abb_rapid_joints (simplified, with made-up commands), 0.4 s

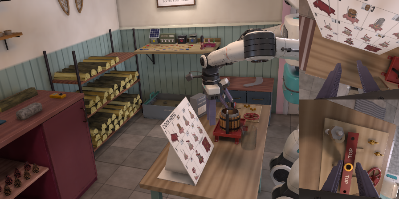R joints 76 40 -119 57 -67 80 -73, 401 -369 694, -49 5 -87, -87 8 49, 35. L joints 113 49 -124 110 -81 70 -104, 430 241 886, 0 0 -100, 34 -94 0, 41. Torso joints 346. Base. Camera 266 1380 1445, 33 -87 -36, -94 -32 -9
T_ROB_R: MoveAbsJ [76.0,39.8,-119.3,56.8,-66.8,79.9,-73.5], v10, fine, tool0;
T_ROB_R: g_MoveTo 34.5;
T_ROB_L: MoveAbsJ [112.7,48.8,-123.6,110.5,-81.2,70.0,-104.4], v10, fine, tool0;
T_ROB_L: g_MoveTo 41.1;
Set_torso [346.1];
Set_base [0.0,0.0,0.0];

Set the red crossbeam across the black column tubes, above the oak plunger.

T_ROB_R: MoveAbsJ [74.4,39.7,-119.3,56.6,-67.0,78.6,-73.6], v40, fine, tool0;
T_ROB_L: MoveAbsJ [112.7,48.8,-123.6,110.4,-81.2,70.0,-104.4], v10, fine, tool0;
Set_base [-0.1,0.0,0.0];
